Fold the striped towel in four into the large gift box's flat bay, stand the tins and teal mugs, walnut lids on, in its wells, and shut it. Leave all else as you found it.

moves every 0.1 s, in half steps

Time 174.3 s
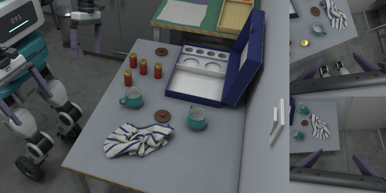C547 R406673397536591479450500414128e316629379 L438680479496592461450464421128e451634578

L564490525517494463500
L559486522513494466500
L553484521512494470500e494472492
L546482519511494476500e493472495
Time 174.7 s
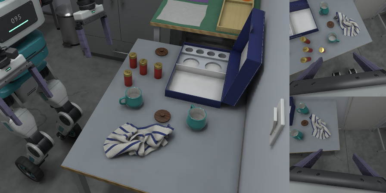C547 R406673397536591479450500414128e316629379 L451677484521594472447487416128e450627576

L537482517509494480500e493476495
L529484513506494482500
L523486510504496486500
L516490507502498490500
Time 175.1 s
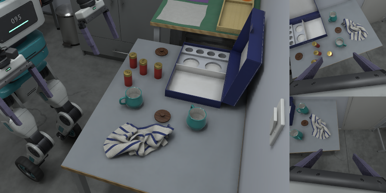C547 R406673397536591479450500414128e316629379 L458673487534591478449498414128e449623575

L508496504
L504498502502498499500
hold
hold
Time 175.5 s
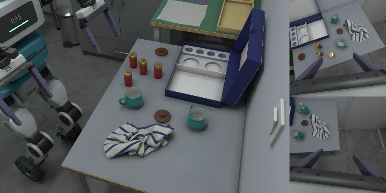C547 R406673397536591479450500414128e316629379 L459673488537591479450500413128e449623575

hold
B503500502
B512500506
B526500512
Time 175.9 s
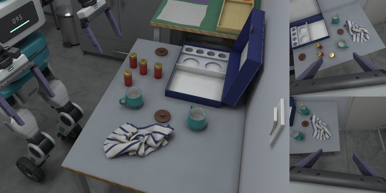C547 R410672396537591479451500413128e319629378 L462672488537591479451500413128e450623575

B539501518
B549501523
R504502502 B556501527
L501502502 B561501529
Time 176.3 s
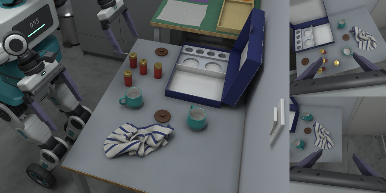C547 R439673391538591482457500410128e346629367 L483673486538591482458500409128e463623572

B562502530
B560502529
B554502526
B546501522
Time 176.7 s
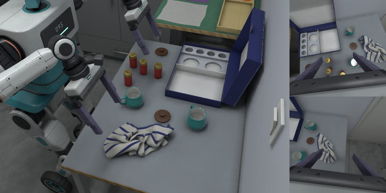C547 R471673389539591485465500406128e382629357 L508673487539591486466500406128e481623571

L497498500 B536501518
R496498498 B524500512
L497498500 B511500505
hold
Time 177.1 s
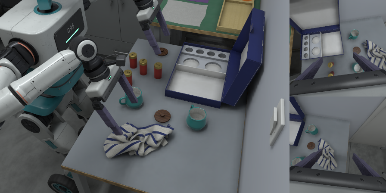C547 R483673388540591487468500405128e398629353 L516673488540591487468500405128e489623571

hold
hold
hold
hold
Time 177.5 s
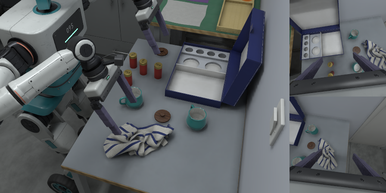C547 R482673388540591487468500405128e397629353 L516673488540591487468500405128e488623571

hold
L488514492501500502480
L478532482501500504500
L462554469503502507500
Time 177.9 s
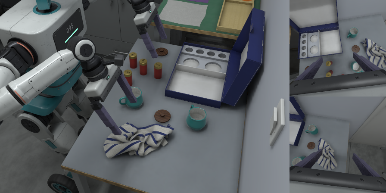C547 R482673388540591487468500405128e397629353 L512677485538592487468500405127e490624569

L449570459503502510500
L440582451504502512500
L436588449504502512500
L433590449503502513500e522526428
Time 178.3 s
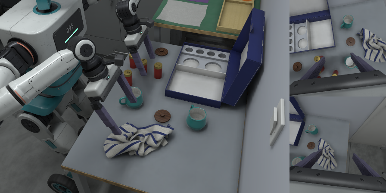C547 R482673388540591486468500405128e397629353 L499696475530595490467501406108e495628556

L433590449503502513500e519530428
L438582452503502513500e514534429
L446572456503502510500
L458554467501502507500
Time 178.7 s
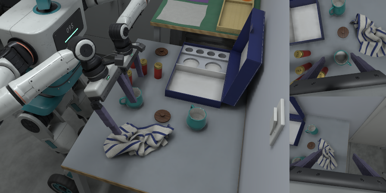C547 R482673388540591486468500405128e397629353 L486713465521597493466501406108e498635540

L472536479499502506500
L487518490
hold
L500500500500500500500
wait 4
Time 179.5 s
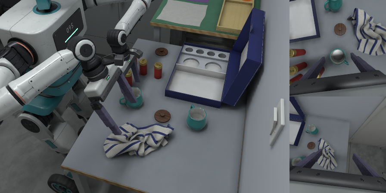C547 R482673388540591487468500405128e397629353 L484716463520598493465500406108e499638536

L503516500
L504534499
L503544500
L503544500
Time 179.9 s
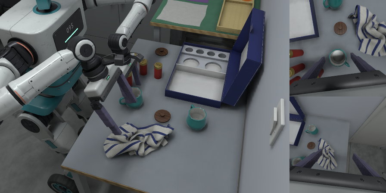C547 R482673388540591487468500405128e397629353 L484723463519598493465500406108e499641536

L504538499
L503530500
hold
L500504500
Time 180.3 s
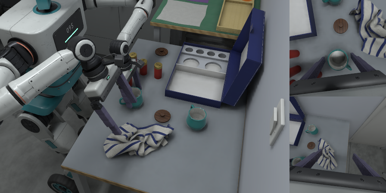C547 R482673388540591487468500405128e397629353 L485729463519598493465500406108e499645535

hold
L500500500500500500460
L500500500500500500460
L500500500500500500460
hold
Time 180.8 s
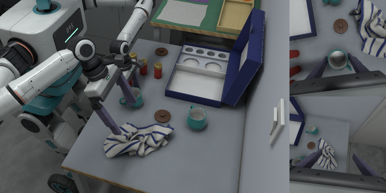C547 R482673388540591487468500405128e397629353 L485729463520598493465500406083e499645535

L500500500500500500460
L500500500500500500490
L500500500500500500490
L500500500500500500490
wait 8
L500478500
L500452500
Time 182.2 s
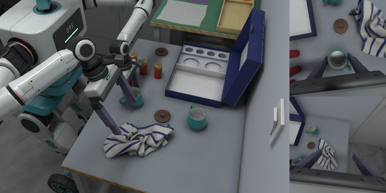C547 R482673388540591487468500405128e397629353 L485727463520598493465500406083e499644535

L500428500
L501414504e494448512
L507408518500502500500
L515414537500504500500
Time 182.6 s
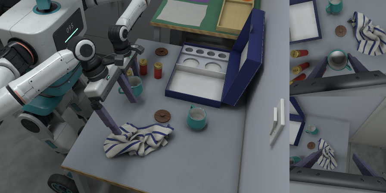C547 R482673388540591487468500405128e397629353 L485710464520598493465500406083e498634539

L528440573500510500500
L539468602500514500500
L546488620500516500500
L547496624502518499500
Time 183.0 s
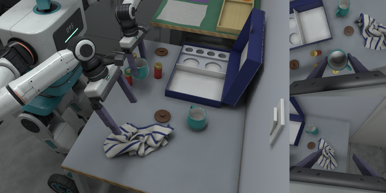C547 R482673388540591487468500405128e397629353 L493701484519598490456499410083e494633565

L547500624503518500500e439522637
L547500624503518500500e426524627
L547500624501516502500e417528614
L547502621500516500500e413530596
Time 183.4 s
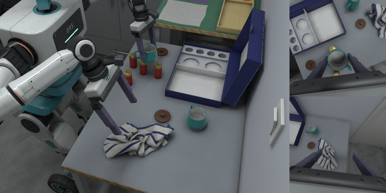C547 R482673388540591487468500405128e397629353 L503701511517598488444499417083e478639594

L544516614502516499500e418530577
L538534601502514499500
L528558570502508499500
L517574540
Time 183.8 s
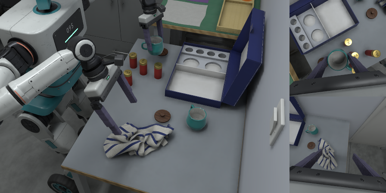C547 R482673388540591487468500405128e397629353 L511709532516598486436499423083e463646607

L508580522
L504576515
L502560506
L501542502
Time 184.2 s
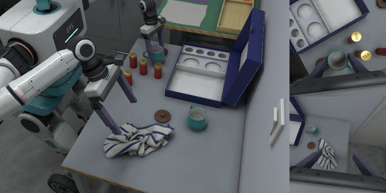C547 R482673388540591487468500405128e397629353 L513725536516598486436500423083e461649608

L500524500
L500514500
hold
L499500498
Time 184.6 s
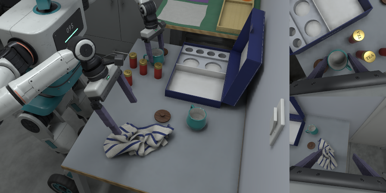C547 R482673388540591487468500405128e397629353 L513729536516598486436500423083e462649607

hold
L499500498501502502500
hold
hold
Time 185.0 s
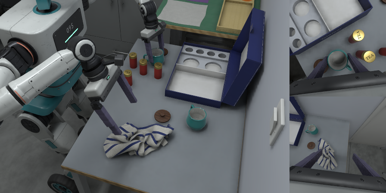C547 R482673388540591487468500405128e397629353 L513729536516598487436500423083e462649607

R499516514503504503460 L500502500500500500519
R497534531503508507460 L498498501
R496558549506514511460 L498480501
R495574566509520514500 L499458498
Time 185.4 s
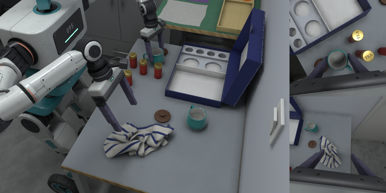C547 R481682396533593487460501408101e403629354 L513726536516598487436500423092e462649607

R492586579510522515460 L499434493
R491594584511522517460 L500426482498504501460
R493596586511524517466e581514537 L506440444497514500460e538480477
R491594584511524517500e580518541 L510464404496522498460e568476450
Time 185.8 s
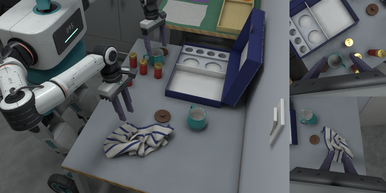C547 R480702415519598489444501417038e420632361 L513712527516598484430500428102e465646605

R492588579511522517500 L512484382496526498500
R494578572510520515500 L512496372496528498500
R496558555509516511500 L512500369495528497460
R496538537505510506500 L512500369493530498474
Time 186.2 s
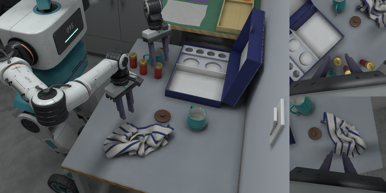C547 R478718429507600493433500426038e434638369 L516711500513597479417499444061e483643588

R498518517503504503500 L511498370493530498500e558492409
L512498372493528495500e550492406
L513498371493528495500e543498398
L512500372493528498500
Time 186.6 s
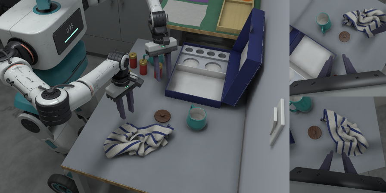C547 R478719430506600494433500426038e436639370 L518711471509596473407498464040e495642566

L515498372493528498500
R500500500 L515498372495528497500
L512498372493530495500
L512500375493528495500
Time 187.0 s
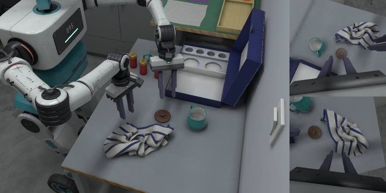C547 R478719430506600494433500426038e436639370 L521711443504595468401499486040e499645541

L514508383495524497500
L512514397496518498500
L509524428496510498500
L508526460
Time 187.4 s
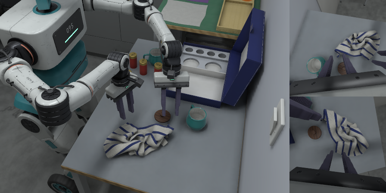C547 R478719430506600494433500426038e436639370 L522715424500594466400499497040e496649518

L507518484
hold
hold
hold
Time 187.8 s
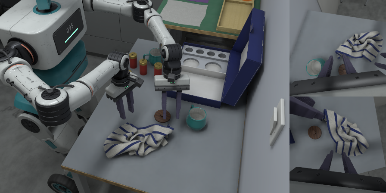C547 R478719430506600494433500426038e436639370 L523716422501594465400500497040e495650516

hold
hold
hold
R500520500 L503522500
R501544502498500501500 L504544499
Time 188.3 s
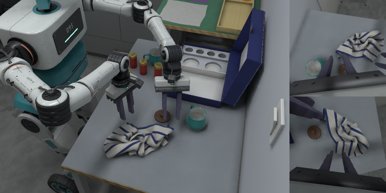C547 R478722430506600494433500426038e436640370 L523719423501594465400500497040e495651516

R503560503 L506560498502502499500
R500562503498502501500 L507562499502502499500
R500556503 L506556501
R500546500498500501500 L503546500
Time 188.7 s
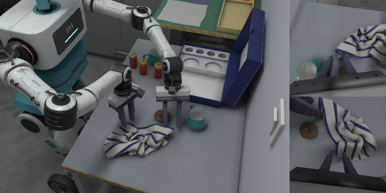C547 R478735431505600493432498427038e439647372 L524731422501594466400500498040e494658514

R500536500e507512505 L500536500
R500528500500500500490 L500528500500500500460
R500514500 L500514500
R497512497502500499479 L497506500
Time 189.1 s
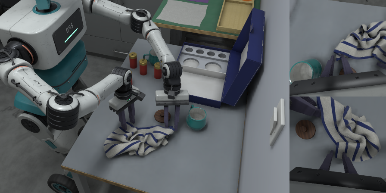C547 R478738431504600492432497427038e440649373 L524736422501594466400500498017e493661513

R496512495 L497502500
R497512497502500499476 L497500500
L497502500
R504514505503500497495 L497502500
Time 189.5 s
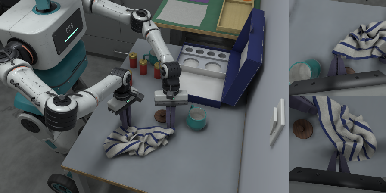C547 R477738429503600491432496426004e439649373 L523736422501594466400500498003e493661513

R503514503503500497495 L497500500
R500514500 L497500500
L497502500
R499514498 L497502500
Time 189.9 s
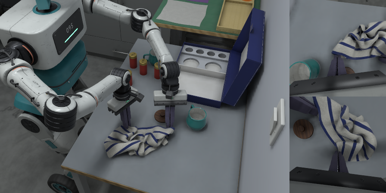C547 R477738429504600492432497426003e438649372 L522736422501594466400500498003e494661514

L497502500
hold
hold
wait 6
L500502497
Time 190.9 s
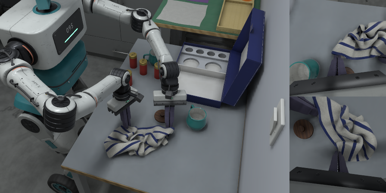C547 R477738429504600493432498426003e438649372 L522736422501594466400500498003e494661514

hold
hold
hold
R497494497499498498500 L498482501
R495474494499494498500 L495458504
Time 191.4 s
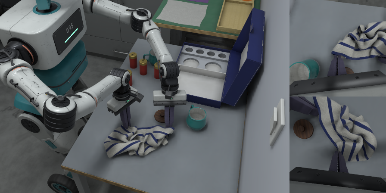C547 R477737429504600492433497426003e438648371 L521735422501594466400500498003e494660514

R495450494500490497500 L493438508503502500500
R492434493497488497500 L489430512504502502500
R487426490497484497500 L481424515506502501500
R480422485497476497500 L472418523506504501500
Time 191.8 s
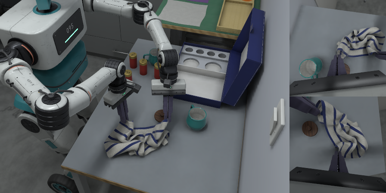C547 R475724427508599492440498420003e434642368 L519720425501595468400500499003e496651518

R473418476495464494500e455450473 L460412533508506501500
R465414469492456493500 L449412539511508501500e503436523
R461412465492452493500 L444412543513508503500
R461410465492450493500 L444410545513508503500
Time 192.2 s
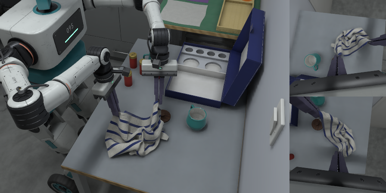C547 R468705421516598491467497406003e421632361 L509701432499597475400500504003e497638524

R459410466492448493500 L444412545513508503500
R457412466492448493500 L443414547513508503500
R454416463491448492500 L438420548513508503500
R453422461491448492500 L435424550513508503500
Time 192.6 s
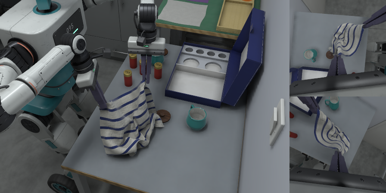C547 R458686413526596493506491401003e402628354 L496682443497598483400499510003e495627528

R449428459492446493500 L432430553513508503500
R445432454492444493500 L427438556514508501500
R440440451491444492500 L426446558514508501500
R437446451491444492500 L423452557513508503500
